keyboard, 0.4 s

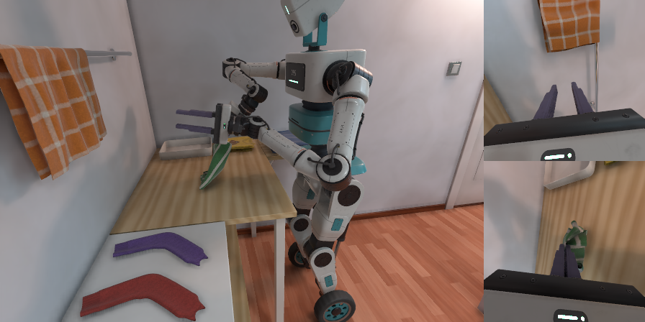R -114 346 1054, -66 74 10, 75 66 9, 3. L -219 194 829, -98 -17 1, 17 -98 3, 37. Base. Camera 1322, -2 40 92, 100 6 0

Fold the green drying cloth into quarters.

R> a39 r46 s1 k1 j6 x3
